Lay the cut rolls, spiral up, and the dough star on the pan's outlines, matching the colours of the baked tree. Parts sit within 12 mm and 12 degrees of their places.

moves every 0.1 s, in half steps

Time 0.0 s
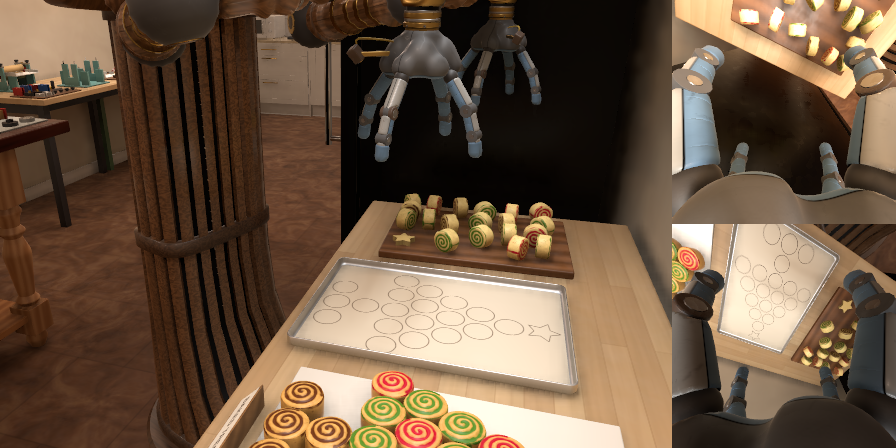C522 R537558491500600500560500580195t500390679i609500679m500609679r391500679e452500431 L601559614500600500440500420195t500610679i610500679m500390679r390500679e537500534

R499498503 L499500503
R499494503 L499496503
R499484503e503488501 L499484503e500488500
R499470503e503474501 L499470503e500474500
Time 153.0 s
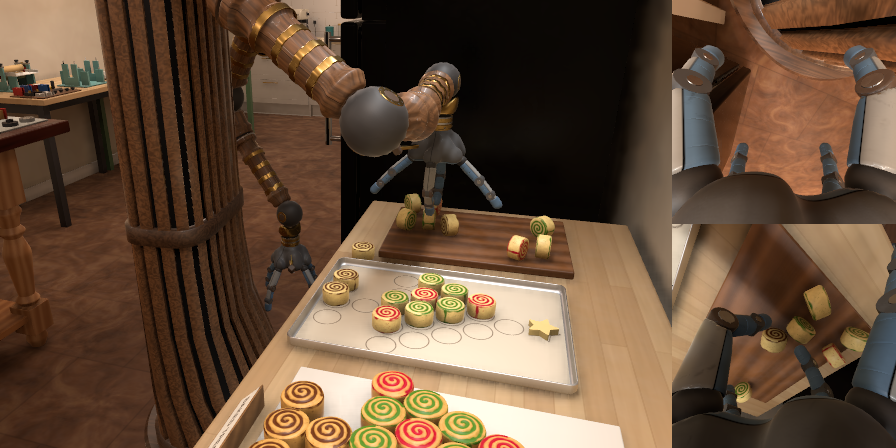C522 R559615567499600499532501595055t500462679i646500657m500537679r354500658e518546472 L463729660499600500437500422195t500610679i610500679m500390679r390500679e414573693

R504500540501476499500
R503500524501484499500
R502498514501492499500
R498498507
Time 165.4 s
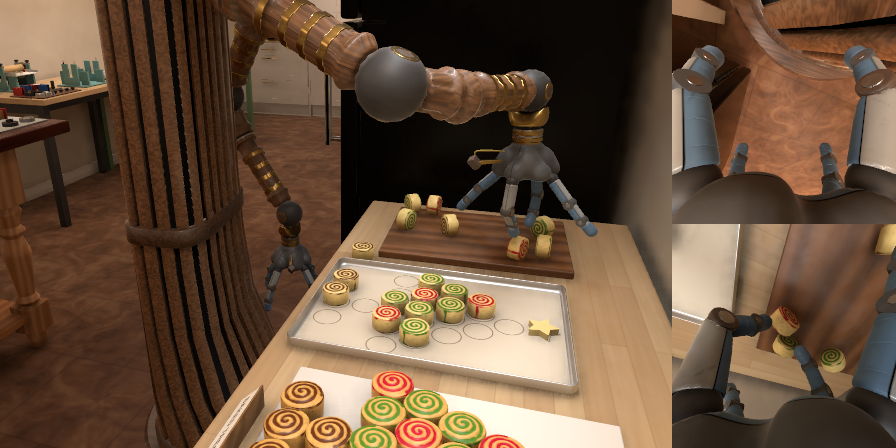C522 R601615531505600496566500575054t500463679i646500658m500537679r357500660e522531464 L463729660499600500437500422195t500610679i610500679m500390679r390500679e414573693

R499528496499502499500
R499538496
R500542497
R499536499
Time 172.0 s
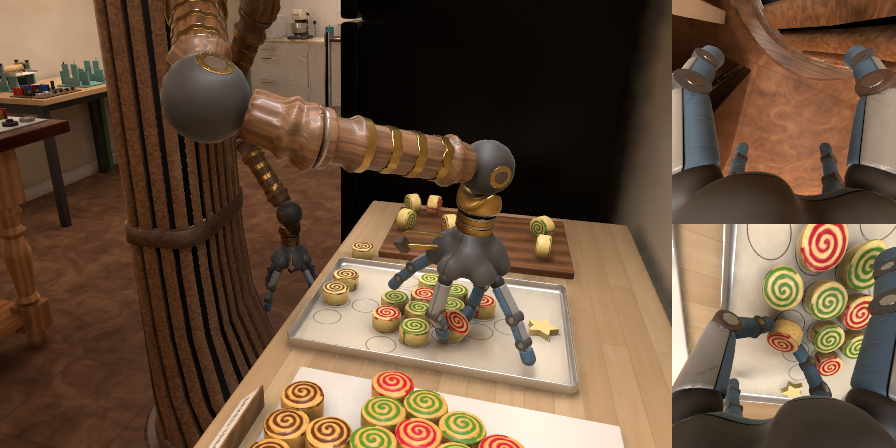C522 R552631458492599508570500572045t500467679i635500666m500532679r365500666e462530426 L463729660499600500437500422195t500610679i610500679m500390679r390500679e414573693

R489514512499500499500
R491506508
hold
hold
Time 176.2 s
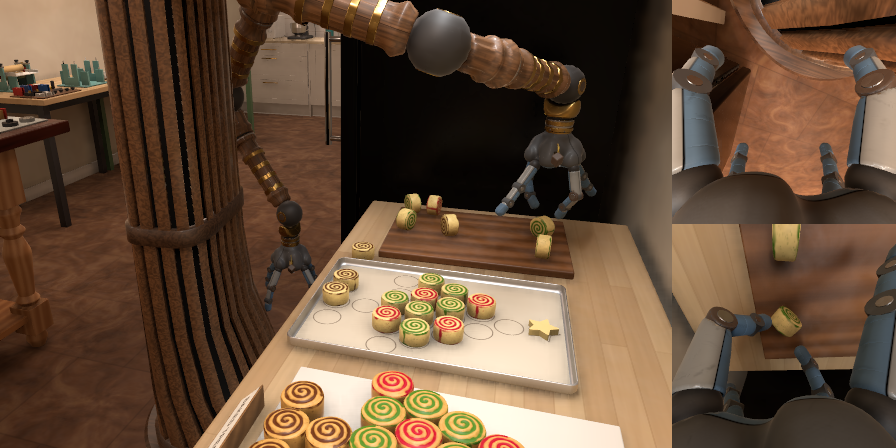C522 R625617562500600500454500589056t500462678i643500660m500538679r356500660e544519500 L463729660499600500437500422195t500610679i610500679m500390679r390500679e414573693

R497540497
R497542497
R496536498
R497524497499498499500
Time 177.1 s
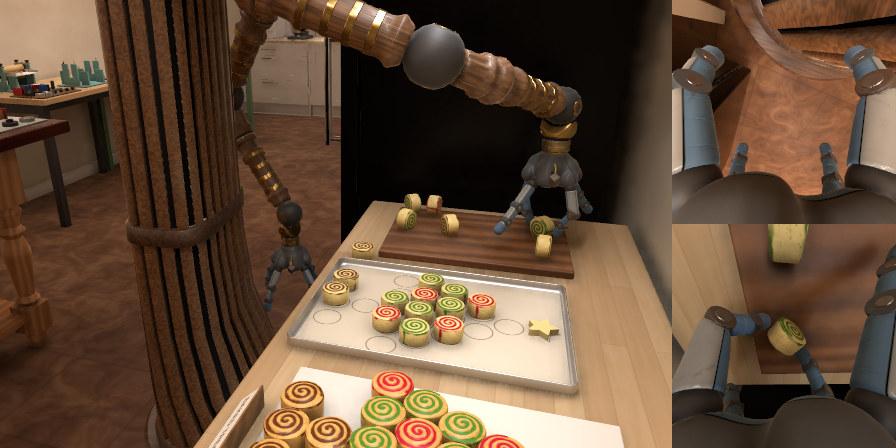C522 R625628561500600500454500589058t500461678i643500660m500538679r356500660e543525504 L463729660499600500437500422195t500610679i610500679m500390679r390500679e414573693

hold
Rt500502500i503500498m500497500r498500498
Rt500504500m500495500
Rm500495500
Rt500504501m500495500r497500497
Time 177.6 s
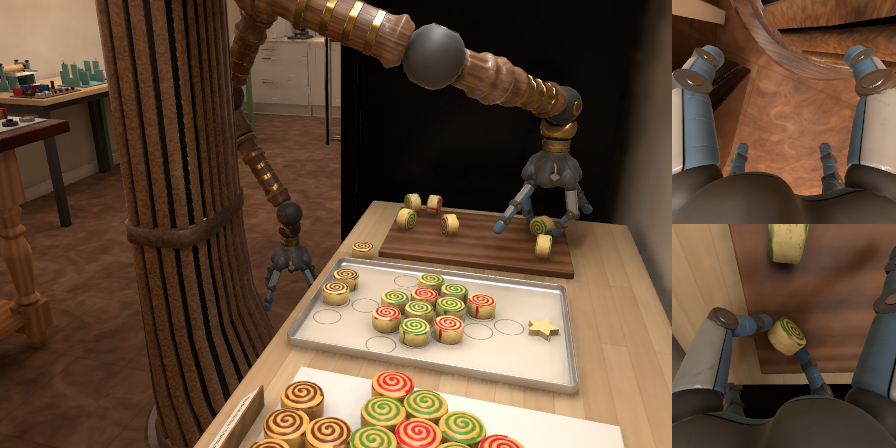C522 R625628562500600500454500589049t500465679i646500658m500534679r358500661e543525504 L463729660499600500437500422195t500610679i610500679m500390679r390500679e414573693

Rt500504501m500495500
Rt500501500m500498499
Rt500502498i496500504m500495497r499500499
R497492500i493500506r501500501
R497482500t500505498i492500506m500493498r502500502e506484497
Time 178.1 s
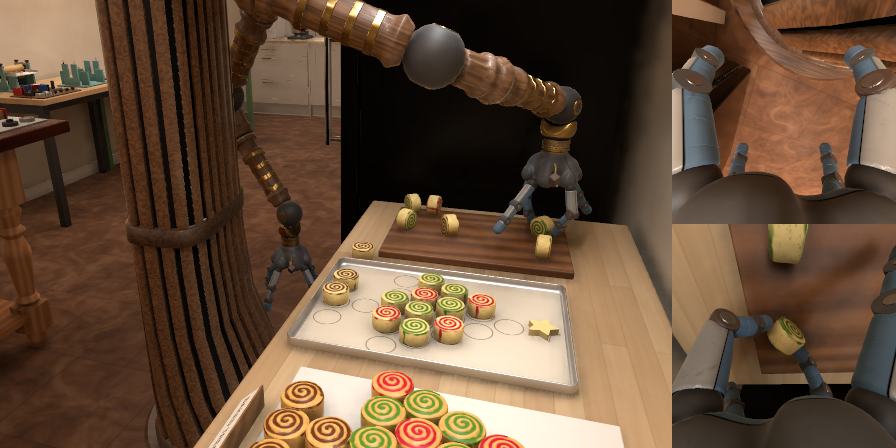C522 R625627562500600500454500589048t500465679i643500660m500532678r359500662e543525504 L463729660499600500437500422195t500610679i610500679m500390679r390500679e414573693

R497476497i495500504m500495499r502500501e506482495
R497476497i494500504r502500501
R497484497i494500504m500494499r501500501
R499492499i494500504m500494498r505500504
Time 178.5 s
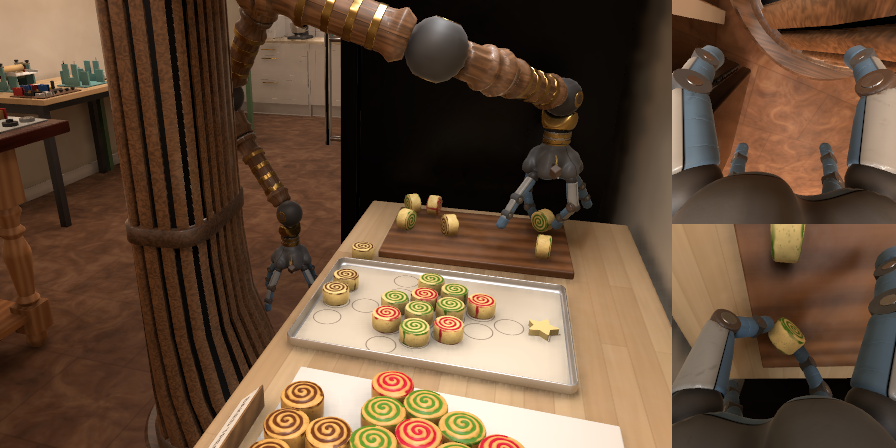C522 R625623561500600500454500589046t500467678i635500666m500532679r362500664e544522502 L463729660499600500437500422195t500610679i610500679m500390679r390500679e414573693

hold
Rr501500501
R496496498r499500499
R492480494500498500500t500503499m500495498
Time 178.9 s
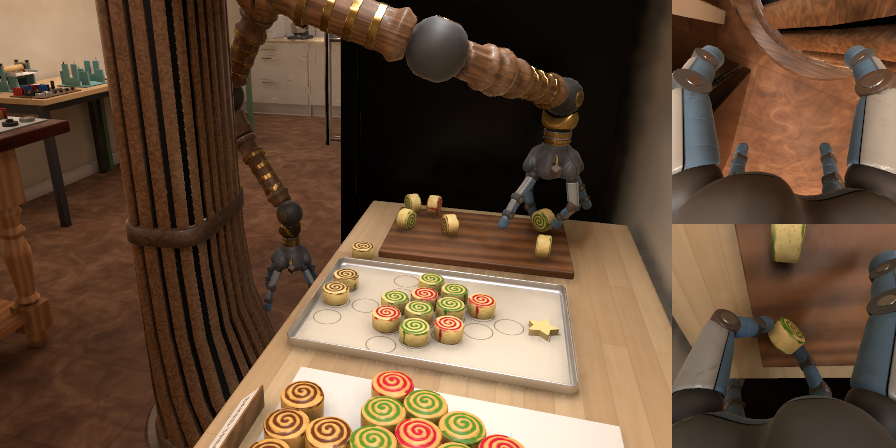C522 R625623562500600500454500589045t500467679i632500668m500531679r364500666e544522502 L463729660499600500437500422195t500610679i610500679m500390679r390500679e414573693

R482464486500492500500i501500500r498500498
R454464463500478500500i501500499m500496498r500500499
R423474441501462501500i501500499r502500501e467488395
R408484424501454501500i501500499m500496499e457486383
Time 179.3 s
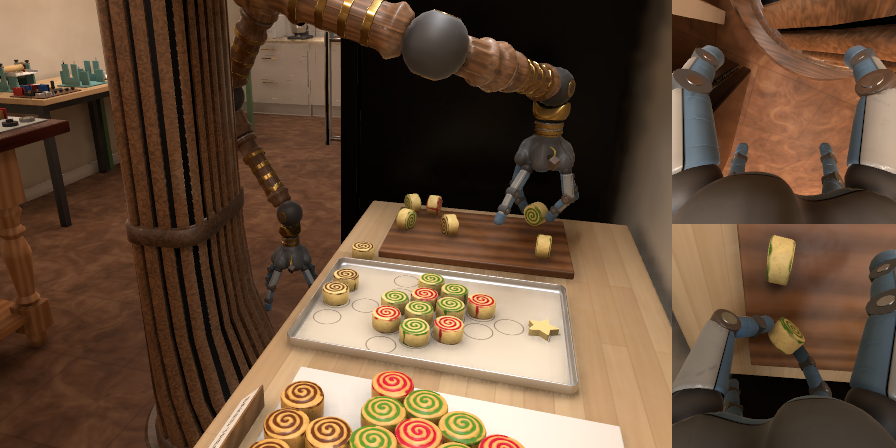C522 R615616554501600500439501580045t500466679i632500668m500531679r364500666e540519487 L463729660499600500437499422195t500610679i610500679m500390679r390500679e414573693

R402494421501452501500i502500499r501500501e449492390
R402506421500454503500e442500399
R411514419500458503500e440498409
R424532415500474503500e441506422
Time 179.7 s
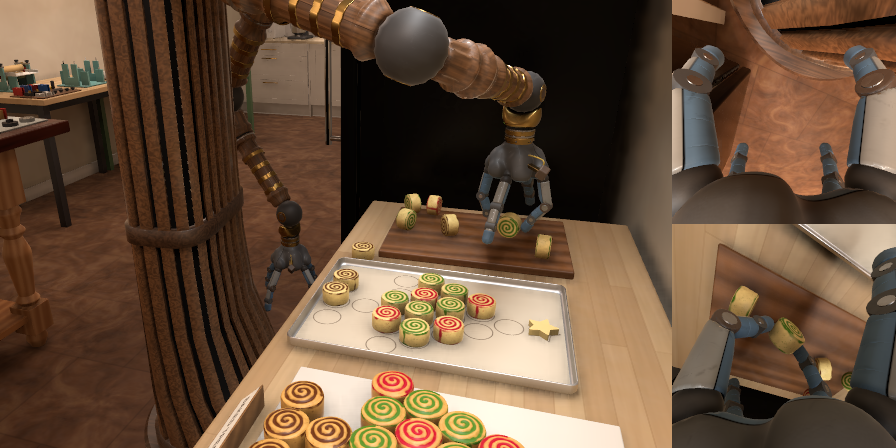C522 R595617537501600500416501554045t500467679i635500667m500532679r365500666e527517463 L463729660499600500437500422195t500610679i610500679m500390679r390500679e414573693

R438546413500488503500e441514434
R450544424e446518449
R460534434e455510459
R468526446
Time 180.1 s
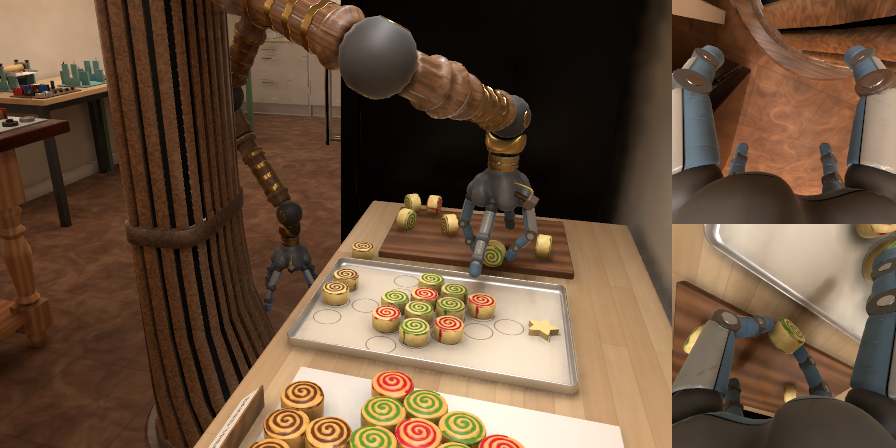C522 R583626520500600500413500549045t500467679i635500667m500532679r365500667e515520450 L463729660499600500437500422195t500610679i610500679m500390679r390500679e414573693

R471518453
R470504454i501500499r499500499
R470488452
R473464449499506501500
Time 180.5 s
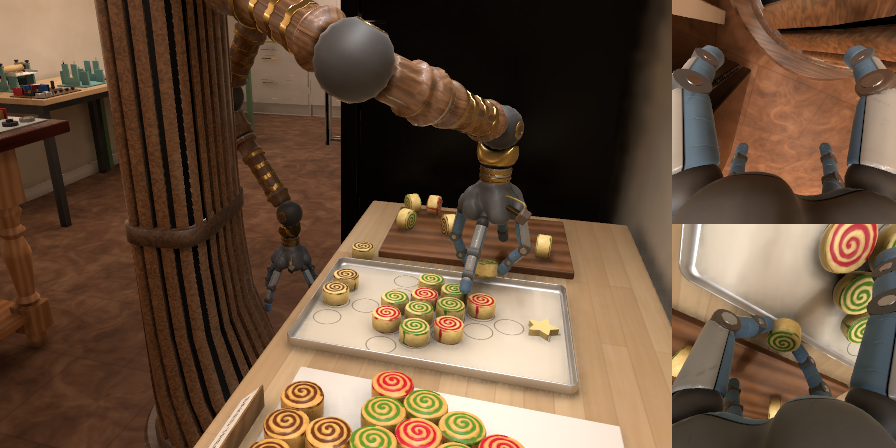C522 R577628509500600500413500549045t500467679i635500666m499532680r365500666e506520442 L463729660499600500437500422195t500610679i610500679m500390679r390500679e414573693

R474448450499514501500
R480454445499538501500e464474465
R486472440498564504500e463492474
R491486436498574504500e463506480
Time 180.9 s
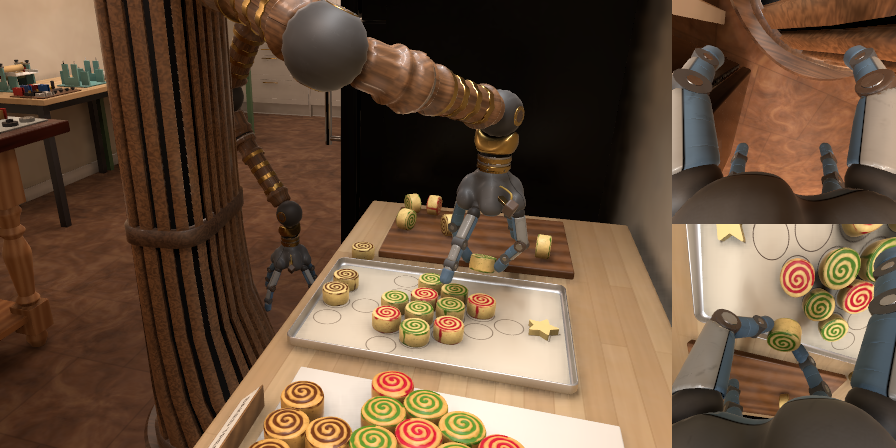C522 R573619496499600499431500572045t500467679i635500666m500532680r365500666e497515435 L463729660499600500437500422195t500610679i610500679m500390679r390500679e414573693

R491496436497576503500e463512482
R489498437497576505500e467516487
R489498440497576505500e468516488
R489500440498576504500e465516488
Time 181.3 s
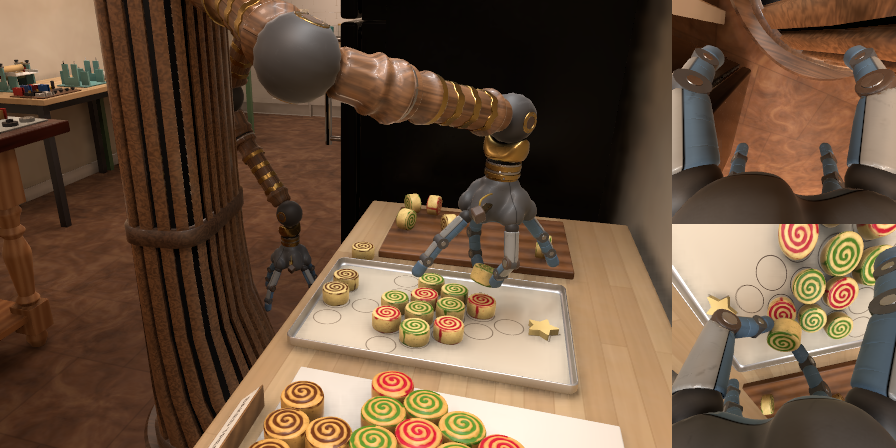C522 R571618480495600500491500600045t500467679i635500666m500532680r365500666e486519430 L463729660499600500437500422195t500610679i610500679m500390679r390500679e414573693

R491500439498578504500e464518490
R489504437500576506500e465518491
R491510439501574504500e465522494
R490518444500568503500e468526497
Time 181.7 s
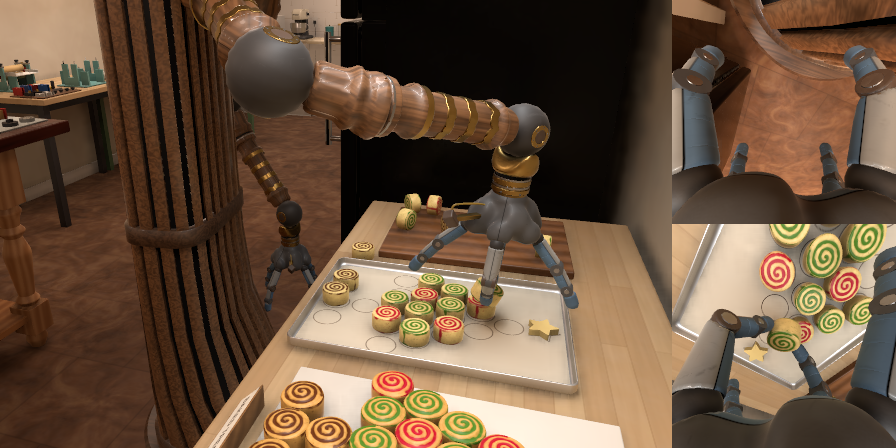C522 R569620468492600504542500591045t500467679i635500666m500532680r365500666e480523429 L463729660499600500437500422195t500610679i610500679m500390679r390500679e414573693

R491528454500558503500e473526500
R494538473501536501500
R496544493500512500500
R493536507
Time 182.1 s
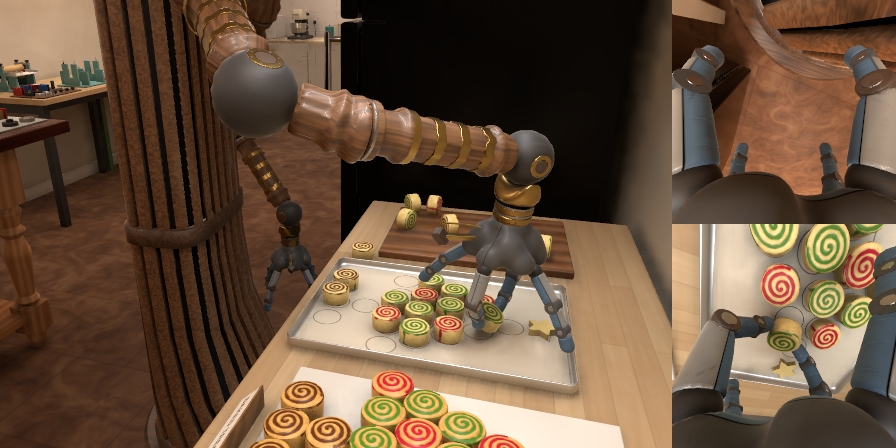C522 R568628461492599507567500574045t500467679i635500666m500532680r364500666e476529430 L463729660499600500437500422195t500610679i610500679m500390679r390500679e414573693

R488524514
R487514512
R490508509
R494502505500502500500
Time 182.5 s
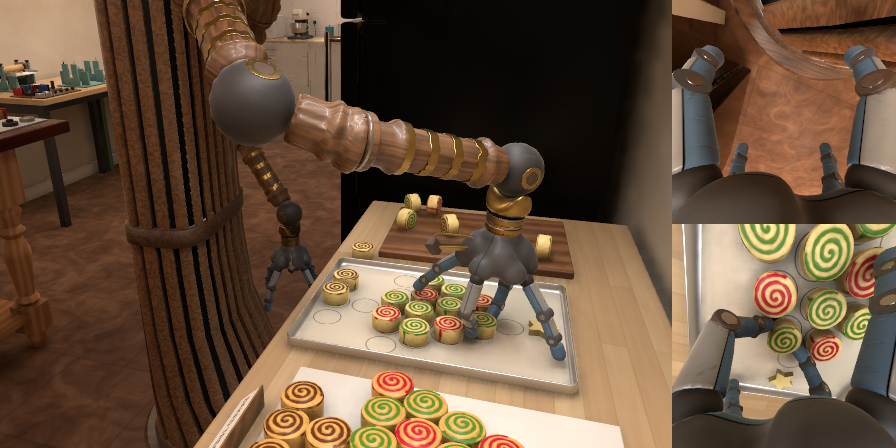C522 R566633463493600507566500575045t500467679i635500666m500531679r365500666e475532431 L463729660499600500437500422195t500610679i610500679m500390679r390500679e414573693

hold
R500500503500500500500
hold
R499498501
hold
Rt500501500m501498499
Rt500499500m500499500
R499496501m500501500
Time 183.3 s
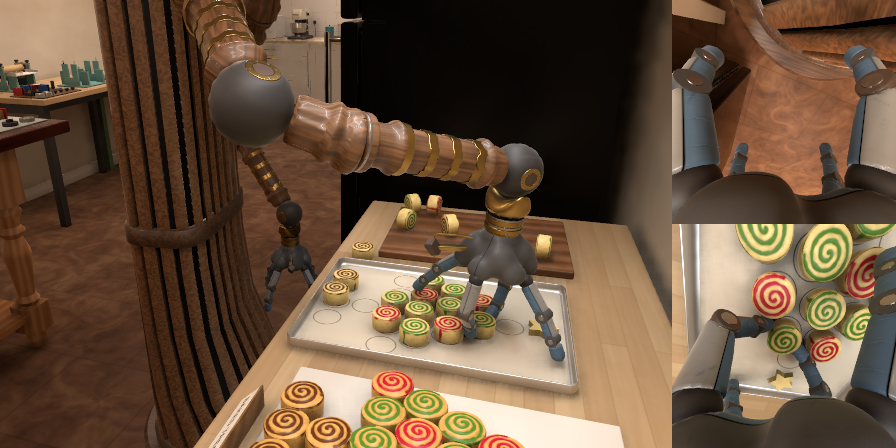C522 R565633463493599507567500574046t500466679i635500666m500532679r364500666e475532431 L463729660499600500437500422195t500610679i610500679m500390679r390500679e414573693

Rt500498500m500502500
R499486501t500498500m500503500
R500468503t500497500m500503500
R508446515499498499500m500503500e510470491
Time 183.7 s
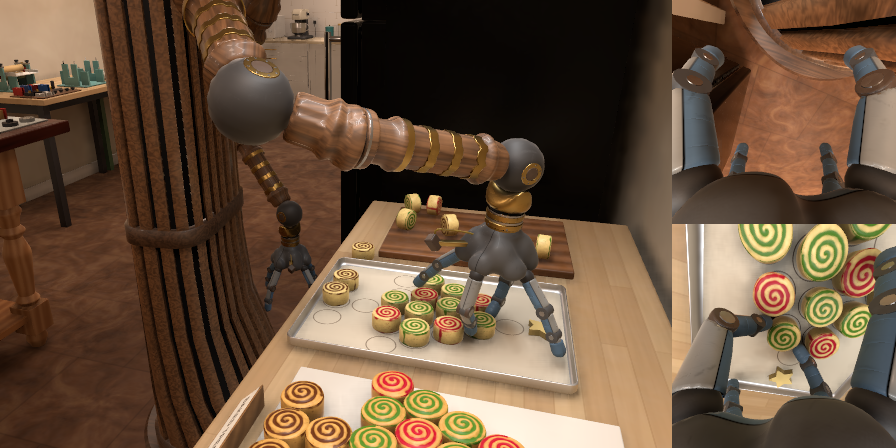C522 R566630463493599507567500574051t500463679i635500666m500534679r365500666e475531430 L463729660499600500437500422195t500610679i610500679m500390679r390500679e414573693

R521426535499496499500t500499500i505500496m500503500r495500496e526462493
R538428563499492499500t500501500i508500494r492500494e552470507
R553452586499488499500i508500494r492500494e572484524
R564476598499486499500i506500495r494500495e590494540
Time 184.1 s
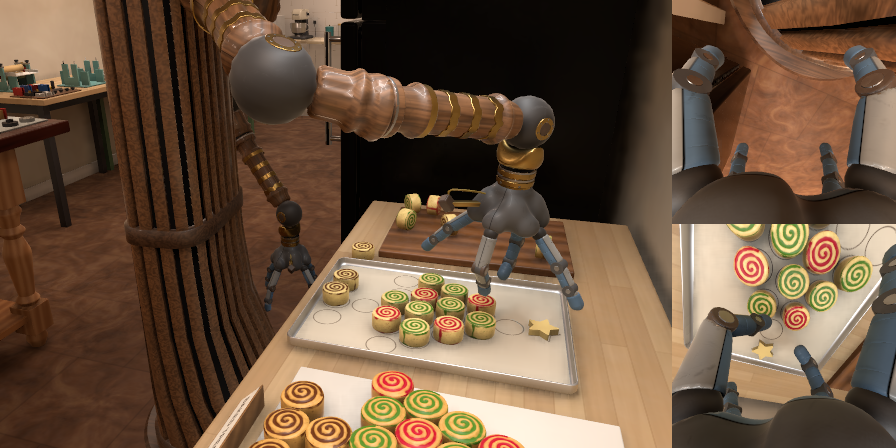C522 R574616475494600505562499578054t500463679i642500661m500537679r358500661e485524431 L463729660499600500437500422195t500610679i610500679m500390679r390500679e414573693

R567492601497486497500m500500499e589500549
R565496603496488496500i502500498r498500498e588504556
R564498604497488494500e586502560
R564498601499486496500
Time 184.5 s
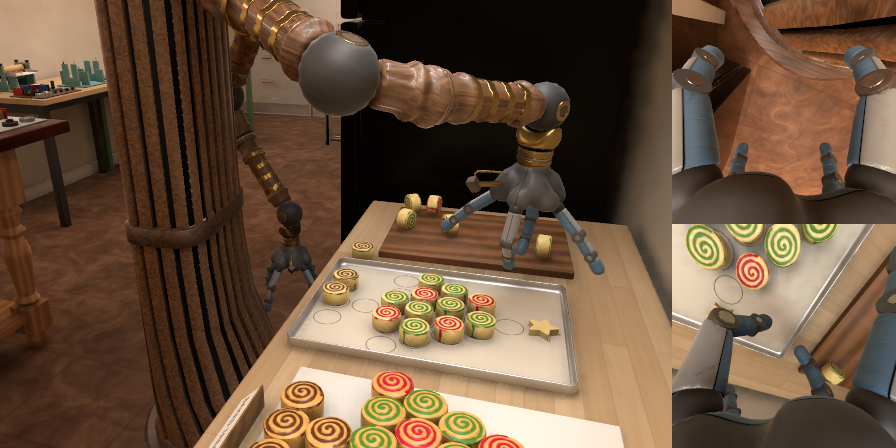C522 R589615498495600503554500584054t500463679i645500658m500537679r355500658e505524443 L463729660499600500437500422195t500610679i610500679m500390679r390500679e414573693

R564496601499486496500
R563498600497488494500e577498574
R560500594497488494500e570494575
R554498581499488496500e556496568
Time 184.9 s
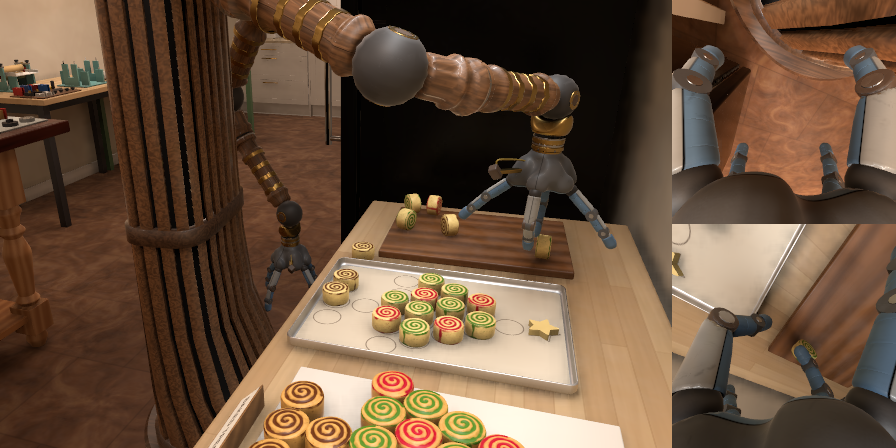C522 R604615520497600501545501589054t500463679i645500658m500537679r355500658e522524460 L463729660499600500437500422195t500610679i610500679m500390679r390500679e414573693

R542498565500490494500e542500556
R530498548500494494500e533496543
R521496535500496497500e524498535
R514496522
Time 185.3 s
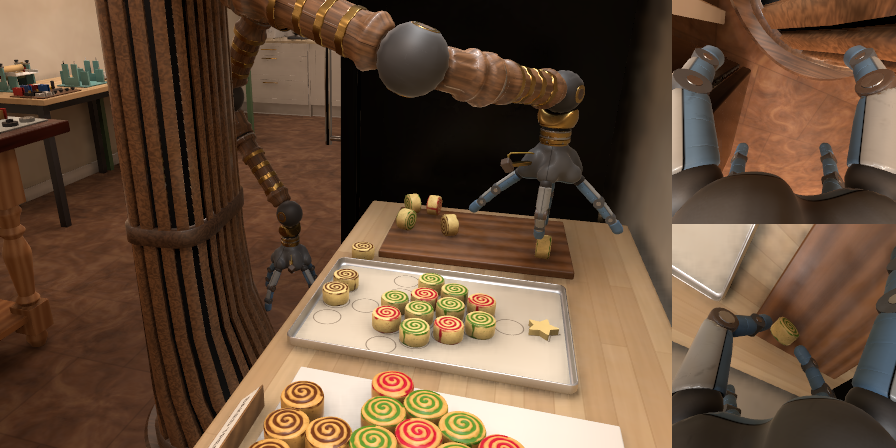C522 R612615532499600500540500592054t500463679i645500658m500537679r355500658e530523471 L463729660499600500437500422195t500610679i610500679m500390679r390500679e414573693

R508498515500498497500
R503500506
hold
hold
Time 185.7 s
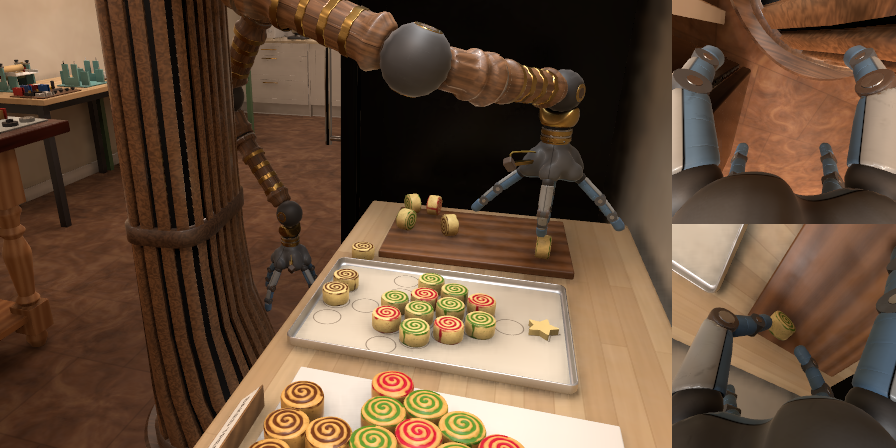C522 R613615534500600500539500592054t500463679i645500658m500537679r355500658e531523473 L463729660499600500437500422195t500610679i610500679m500390679r390500679e414573693

hold
R500512500t500498500m500502500
R500528500500498500500
R497540500
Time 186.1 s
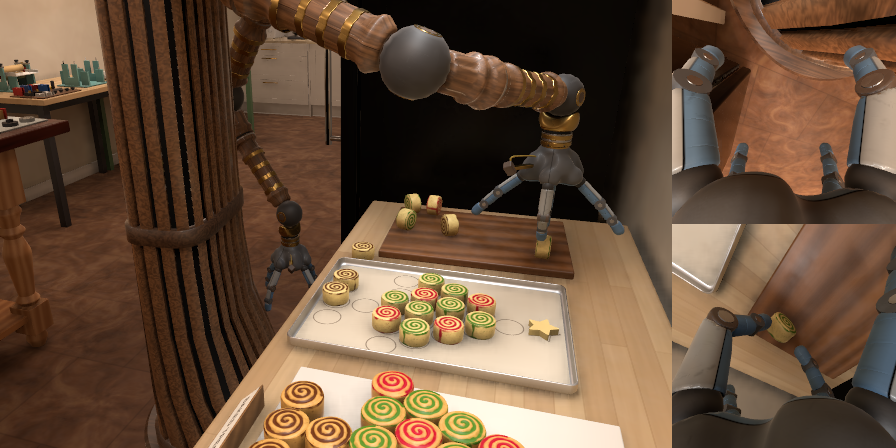C522 R614618534500600500539500592056t500462679i645500658m500538679r355500658e531525474 L463729660499600500437500422195t500610679i610500679m500390679r390500679e414573693

R497542500
R499534499
R499524499e502508509
R497514500
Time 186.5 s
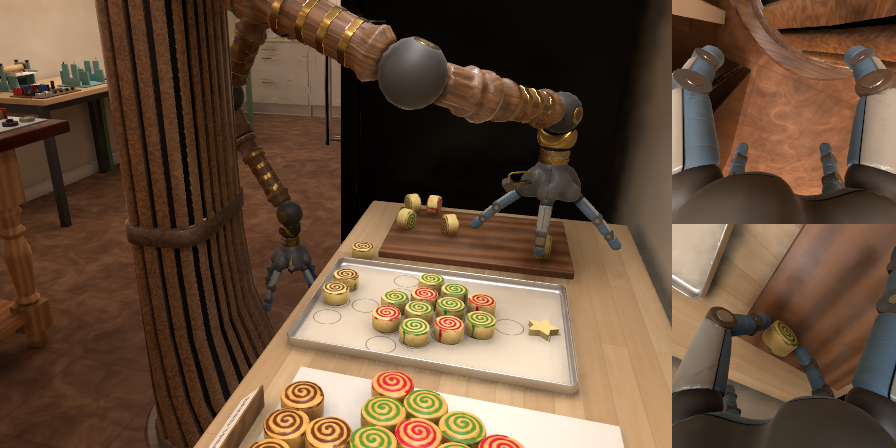C522 R614627534500600500539500592058t500461679i645500658m500539679r355500658e531528476 L463729660499600500437500422195t500610679i610500679m500390679r390500679e414573693

R497506500
hold
hold
hold
Rt500505500m500496500
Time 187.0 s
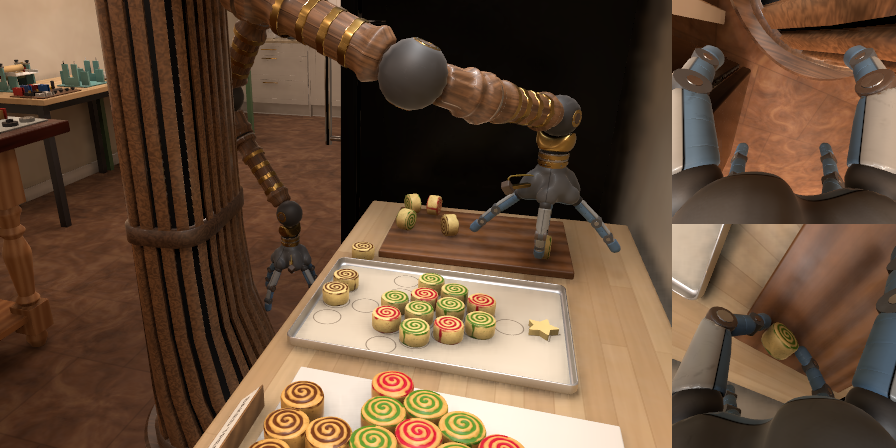C522 R614628534500600500539500592058t500461679i645500658m500539679r355500658e531529476 L463729660499600500437500422195t500610679i610500679m500390679r390500679e414573693

hold
Rt500505500m500496500
Rt500505500m500495500
Rt500501500m500499500
Rt500503498i498500502m500496498r502500502
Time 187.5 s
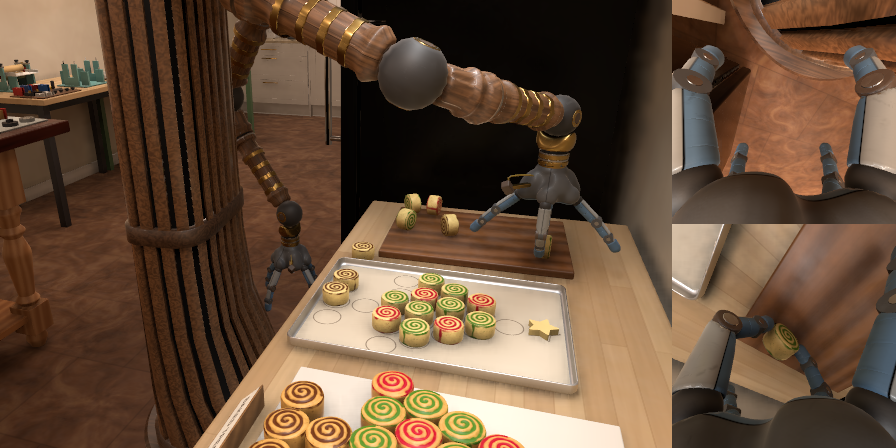C522 R614627534500600500539500592049t500467680i645500658m500535679r355500658e531529476 L463729660499600500437500422195t500610679i610500679m500390679r390500679e414573693

R499496499i495500505m500496498r505500504
R499488499t500505498i493500506m500494498r506500505
R497478500t500504499i492500506r507500506
R497474500i496500503r506500505
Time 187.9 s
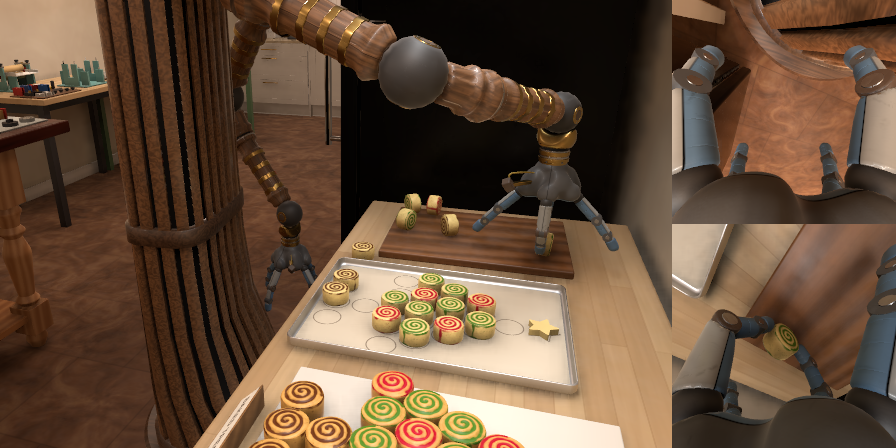C522 R614625534500600500539500592047t500468679i639500664m500534679r360500662e531528475 L463729660499600500437500422195t500610679i610500679m500390679r390500679e414573693

R496480498i495500503r507500505
Ri495500503r506500504
R499496499
hold
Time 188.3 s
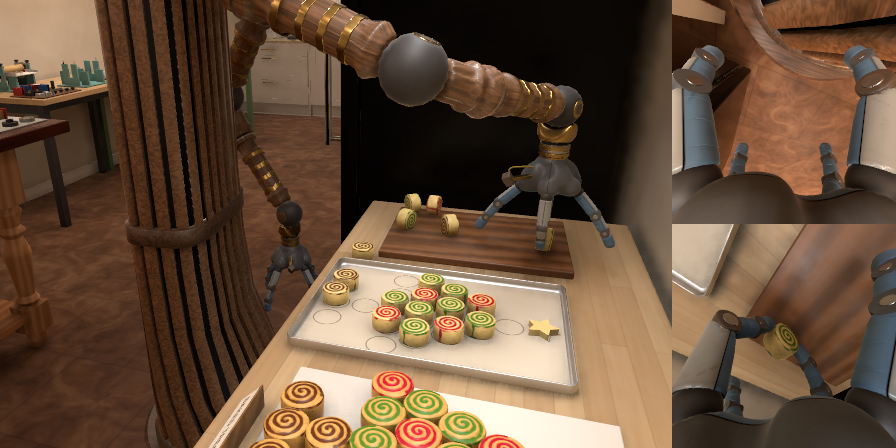C522 R613623533500600500539500592046t500468679i633500667m500533679r367500668e531527475 L463729660499600500437500422195t500610679i610500679m500390679r390500679e414573693

hold
R496498501500514500500
R493498501500530500500m500496499
R489498499500548500500i501500500m500497499r499500500e495506497
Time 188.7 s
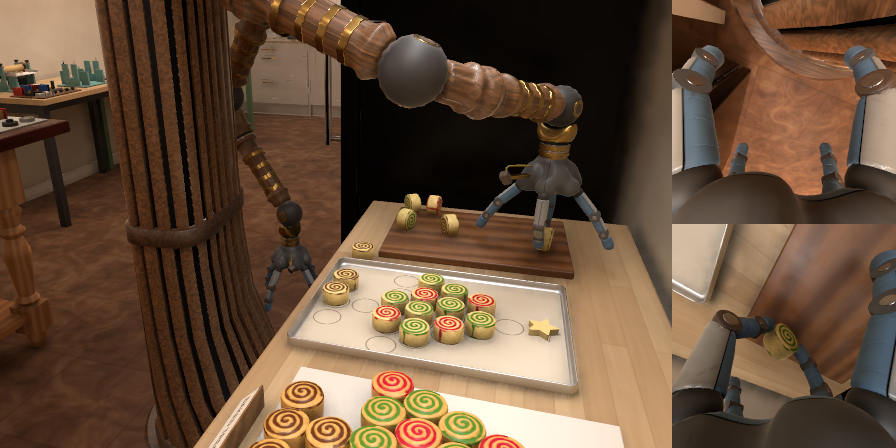C522 R613623534500600500549500587046t500468679i632500668m500533679r368500668e531528475 L463729660499600500437500422195t500610679i610500679m500390679r390500679e414573693

R485498498500564500500t500502499e492510494
R483498496500574500500i501500499r499500499e486518494
R483498496500578500500i501500499e485522495
R483498496500578500500r499500499e483522493
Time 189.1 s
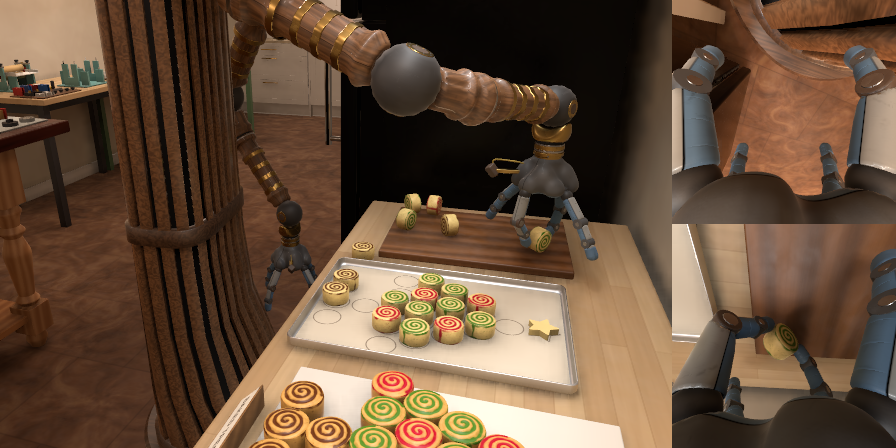C522 R610623533500600500587500549046t500468679i633500667m500534679r367500668e528531473 L463729660499600500437500422195t500610679i610500679m500390679r390500679e414573693

R482500492500580500500e482522492
R481498490500580500500e481522490
R478498482500576500500e474526486
R473502455500558500500e465522470
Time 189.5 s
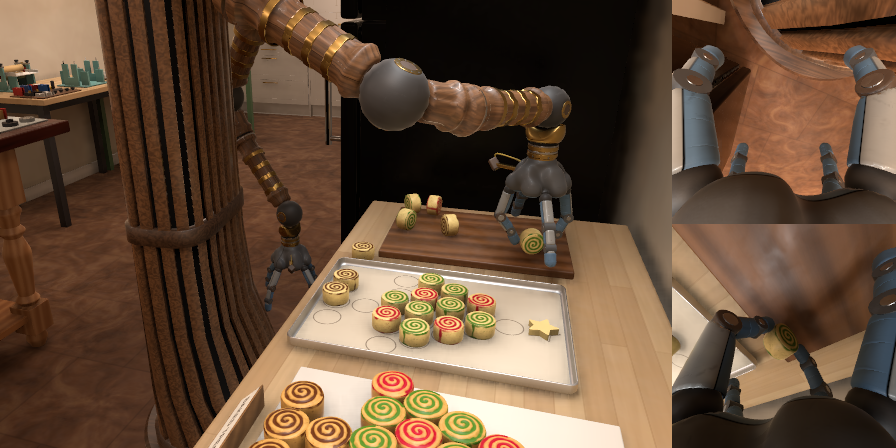C522 R606623530500600500599500484046t500468679i634500666m500534679r365500667e520538468 L463729660499600500437500422195t500610679i610500679m500390679r390500679e414573693

R468506429500538500500e456516457
R473514422500520500500e457514458
R477522429e464512465
R480524442e472508474
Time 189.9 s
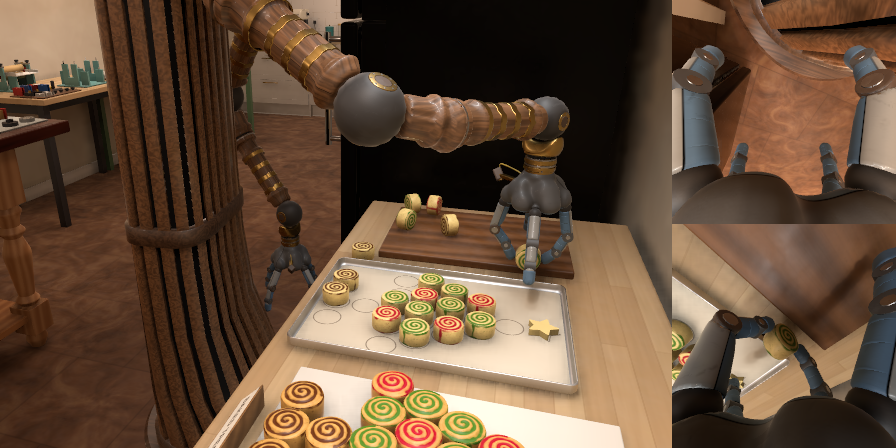C522 R601626515500600500596500471046t500468679i634500666m500534679r365500667e513540461 L463729660499600500437500422195t500610679i610500679m500390679r390500679e414573693

R484518450e473506479
R483506451e473500476
R480490445500502500500e472494469
R479476438499512501500e468492464
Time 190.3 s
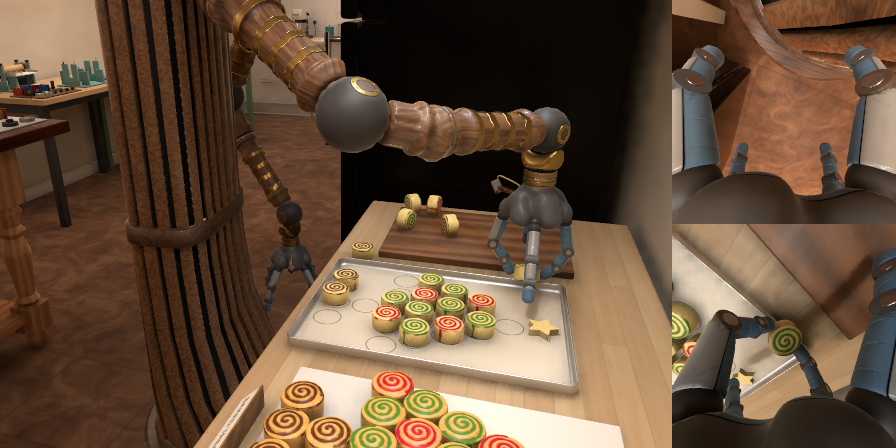C522 R597628503500600500596500471046t500468679i634500666m500534679r365500667e506540454 L463729660499600500437500422195t500610679i610500679m500390679r390500679e414573693

R477470435499524501500e466494466
R472476436499546501500e462502472
R471488438497566503500e461512481
R472496439497574503500e464520487
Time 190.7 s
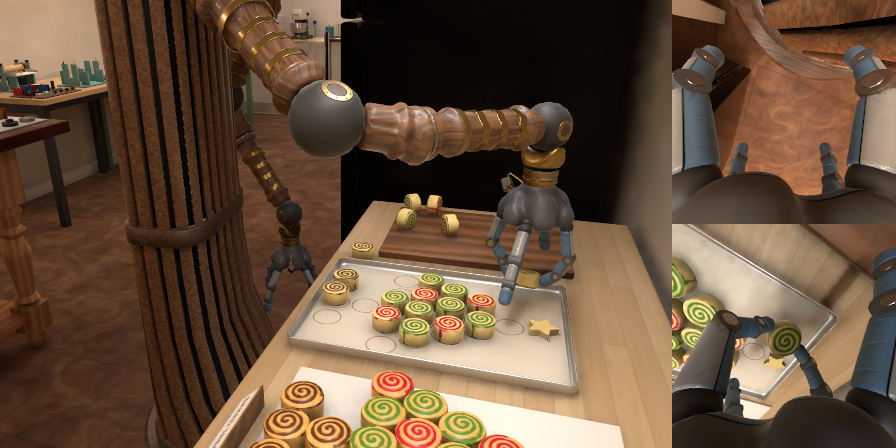C522 R591623489499600499580500440046t500468679i634500666m500534679r365500667e497541448 L463729660499600500437500422195t500610679i610500679m500390679r390500679e414573693

R475498439497576503500e465522491
R473500440497574503500e466522495
R473500440497572503500e468522497
R475502448498568504500e472520498
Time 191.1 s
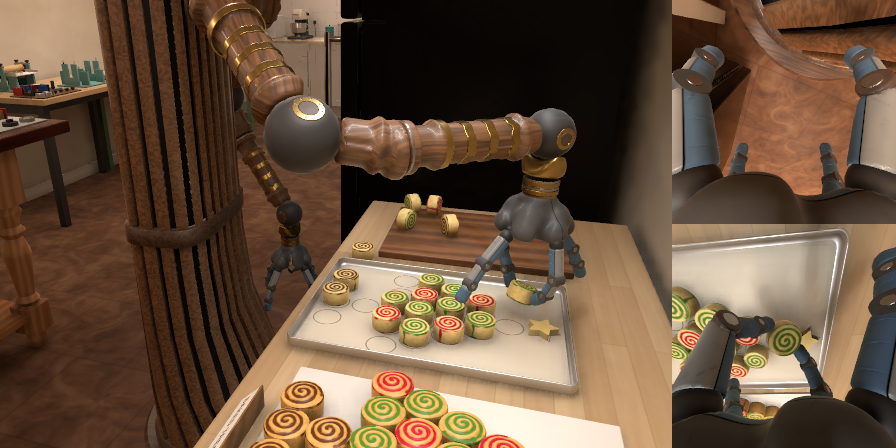C522 R585624473496600499528501404046t500468679i634500666m500534679r365500667e487548446 L463729660499600500437500422195t500610679i610500679m500390679r390500679e414573693

R478508455498558504500e479516500
R486522472497536503500
R492534491499514501500
R489532499
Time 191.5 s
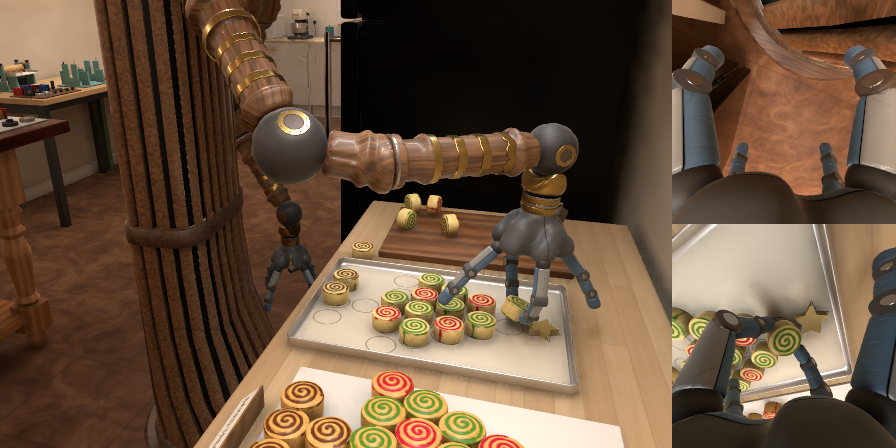C522 R582629468494600500505500400046t500468679i634500666m500534679r365500667e485550447 L463729660499600500437500422195t500610679i610500679m500390679r390500679e414573693

R484524501
R484514501
R487506501499500499500
hold
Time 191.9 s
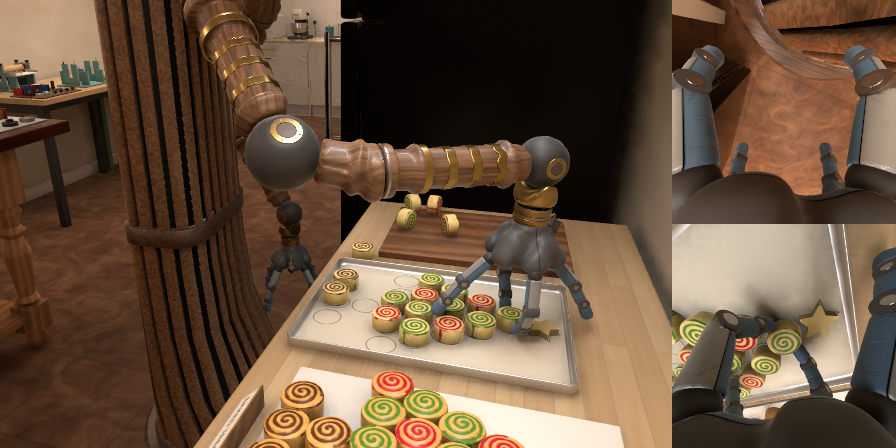C522 R580633468494600500505500400046t500468678i634500666m500533679r365500667e482553447 L463729660499600500437500422195t500610679i610500679m500390679r390500679e414573693

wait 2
R499500501
Rt500501500i501500500r499500499
Rm500499500r499500500
R499498501t500499500i499500500m500501500r500500501
